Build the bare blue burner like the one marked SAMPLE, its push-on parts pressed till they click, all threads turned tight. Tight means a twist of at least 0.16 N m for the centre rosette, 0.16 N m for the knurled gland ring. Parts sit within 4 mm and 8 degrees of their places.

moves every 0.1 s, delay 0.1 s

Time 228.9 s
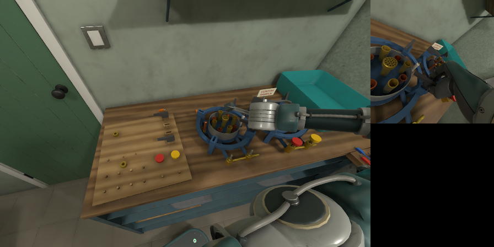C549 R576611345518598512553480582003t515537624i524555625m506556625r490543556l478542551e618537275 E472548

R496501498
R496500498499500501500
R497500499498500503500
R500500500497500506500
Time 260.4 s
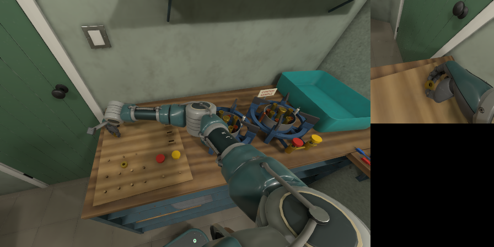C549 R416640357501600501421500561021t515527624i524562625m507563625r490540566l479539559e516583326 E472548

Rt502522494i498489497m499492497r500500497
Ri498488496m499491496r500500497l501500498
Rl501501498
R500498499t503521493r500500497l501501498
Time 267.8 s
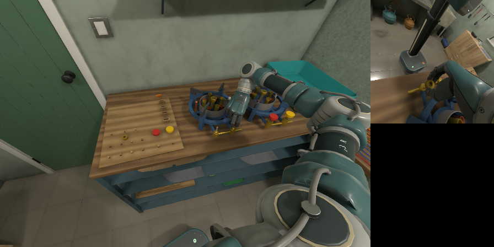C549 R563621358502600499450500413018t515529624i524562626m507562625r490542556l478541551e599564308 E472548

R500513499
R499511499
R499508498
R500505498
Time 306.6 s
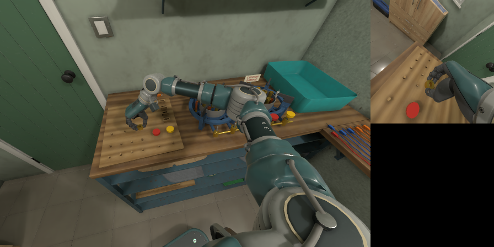C549 R455620352501600500404501471018t516529624i525562626m506561626r490542556l478541550e553572331 E472548

R562489499500479499500e536493491
R563491499499479499500e533493490
R563493499499479499500e532494488
R563495499499479499500e529494488
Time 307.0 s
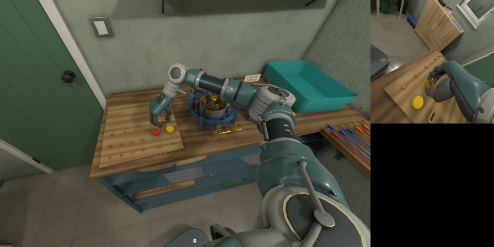C549 R482615352501600501418501443018t516529624i525562626m506561626r490542556l478541550e569569327 E472548

R563496499499479499500t501526491i497487495m500486493r500501500e528493487
R563497499500479500500
R563498500500479499500
R562500499499479499500
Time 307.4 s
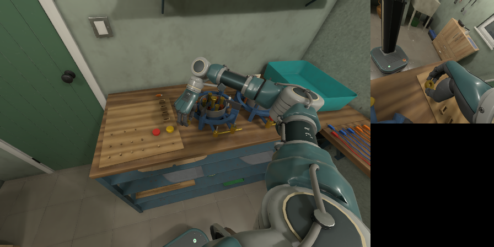C549 R510613352500600501440501420018t516528624i524562625m507561625r490543556l478541550e582566322 E472548

R558503499499481499500
R551506499500483499500
R538510499500487499500
R524511499500492499500
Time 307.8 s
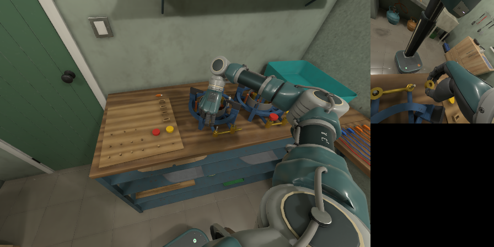C549 R534614353500600500465500406018t516528624i524561625m507561625r490543556l478541550e591565316 E472548

R511507499500496499500
hold
hold
hold
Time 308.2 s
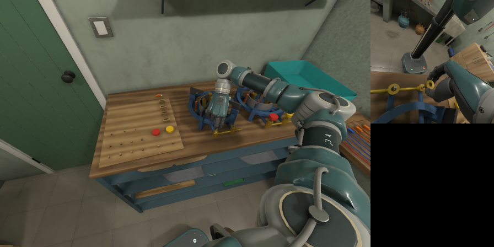C549 R541617353501600500472500404018t516528624i524561625m507561625r490543556l478541550e592565314 E472548

hold
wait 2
R499501498499500499500
R498503498499500498500
R499505498
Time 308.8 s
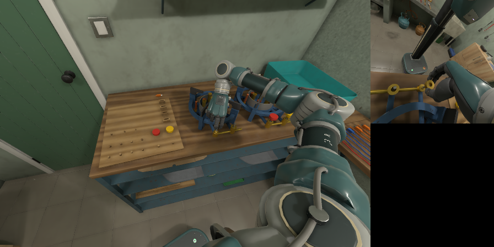C549 R541617353502600499472500404018t516528624i524561625m507561625r490543556l478541550e592565315 E472548

R500507498
R500511498
R499514499
R499513499e498502501
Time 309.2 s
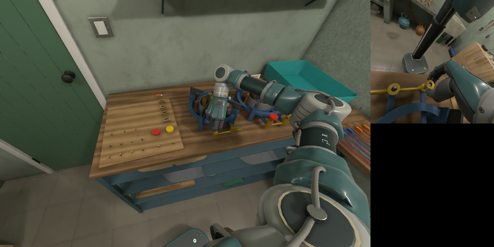C549 R541622353503600499472500404018t516528624i524561625m507561625r490543556l478541550e591567315 E472548

R500511498e498500502
R500507498
R499505499
R500503499
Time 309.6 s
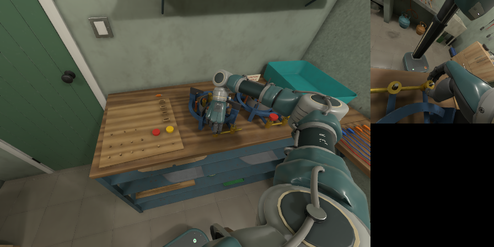C549 R541626353503600499472500404018t516528624i524561625m507561625r490543556l478541550e591567315 E472548

R500502498
R500501498
hold
hold
R500500499500506500500t501526491i498489496m499487494
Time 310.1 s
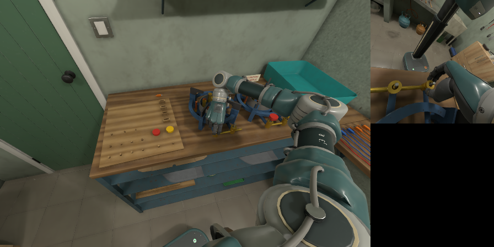C549 R541627353503600499472500404018t516528624i524561625m507561625r490543556l478541550e591568315 E472548

R500500499500513500500
R500500499500521500500t501524491i498490496
R499500499500528500500
R499500499500536500500t502524492m499487494
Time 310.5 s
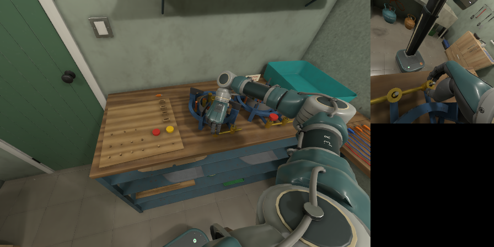C549 R541627353502600498450500413018t515528624i525561625m507561625r490543556l478541550e594567313 E472548

R500500499500543500500
R500500499501548500500t502523493
R500500499501552500500i498490497
R500500499500553500500
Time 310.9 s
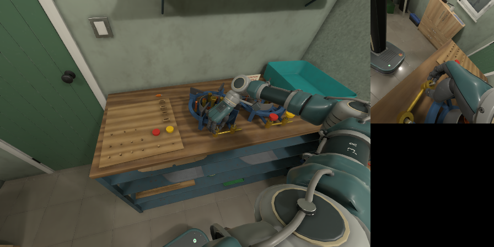C549 R540628353502600498407501463019t515528624i525561625m506561625r490543556l478541550e604563303 E472548

R501500499500552500500
R501500499501547500500
R501500499501541500500
R500500499500536500500
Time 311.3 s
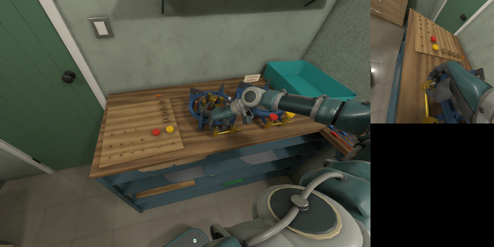C549 R541628354500600498406501535019t515528624i525562625m506561625r490543556l478541550e613554291 E472548

R500500499500532500500e506493489
R500500498500530500500
R500500498500530500500
R500500498500530500500
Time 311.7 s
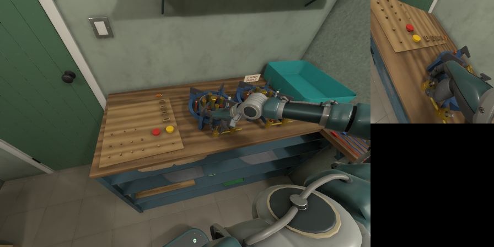C549 R541628354499600498433501574018t516528624i525562625m506561625r490543556l478541550e615551286 E472548

R500500498500532499500
R500500498500537499500
R500500498500541500500
R500500498500546500500
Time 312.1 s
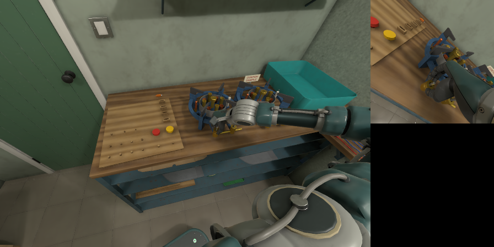C549 R541628354498600499479500598018t516528624i525562625m506561625r490543556l478541550e615552287 E472548

R500500498500551499500
R500500498500553499500
R500500498500551499500e472523536
R500500498500543499500
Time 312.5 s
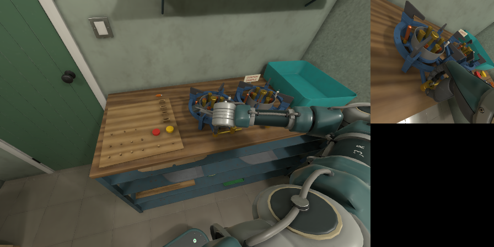C549 R541628354498600501551500586019t516528624i525562625m506561625r490543556l478541550e607562300 E472548

R500500498500532499500
R500500498500518500500
hold
hold
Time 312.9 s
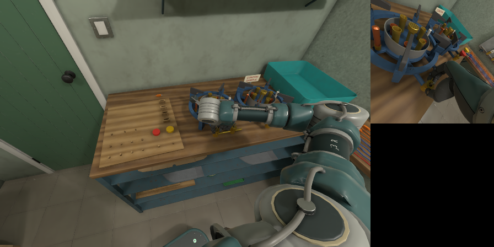C549 R542628353499600503580499560019t516528624i525561625m506561625r490543556l478541550e599568309 E472548

R499499499t501518495i498492498m499491497
R499499499499498499500t500506499i499497499m500497499
R499499499499492499500t500499500i500501500m500501500
R499499499499484500500t500499500i500501500
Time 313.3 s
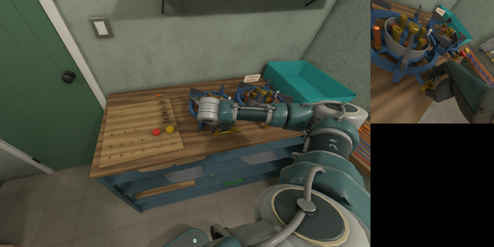C549 R541628353500600502579499562020t516527625i525562625m506561625r490543556l478541550e598568309 E472548

R499499498500472500500t500499500i500502500m500502500
R499500498500462500500t500498500i500502500m500502500
R499500498500453500500t499495500i500506500m500507500r500499501l500499501
R499499499500448500500t499494500i500508500m500510500r500500503l500499503
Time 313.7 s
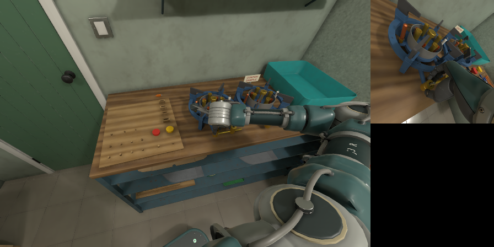C549 R541628353500600500542500591025t516525625i525565626m506564626r490543556l478541550e605563302 E472548

R499499498500448500500t499498500i499506500m500507500r500499504l501498506
R500499498500451500500r500497505
R500499499500457500500r500498506
R500499500500463501500m500499500l500500502
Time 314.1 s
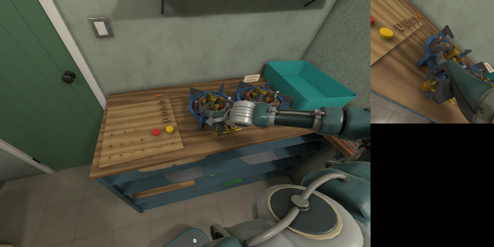C549 R541628353502600499469501595036t515521625i524572626m506572626r490541561l479539556e614553289 E472548

R500499500500466501500l500500502
R500499500501469501500r500500502
R499499499501470501500l500500502
R499499499500469500500
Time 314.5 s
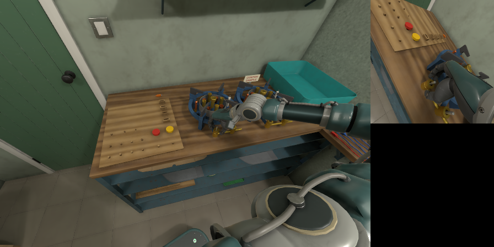C549 R541628353501600500427501568035t515522625i524572626m506571625r490540565l479539558e615550286 E472548

R499500499500468500500
R499500499500466500500
R499499499500459500500
R498499498500452501500
